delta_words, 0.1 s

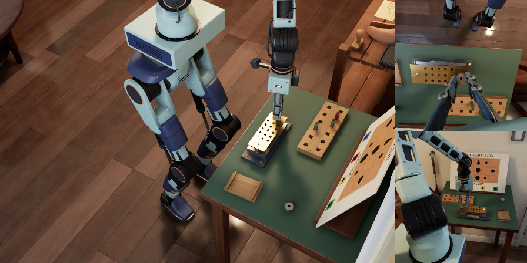R 180 1087 987, 1 100 1, 26 -1 97, 23. Base. Camera 1163, -5 76 64, 100 6 0

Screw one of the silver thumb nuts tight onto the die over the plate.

R right 1 up 1 tipaway 0 open 10 B500500500
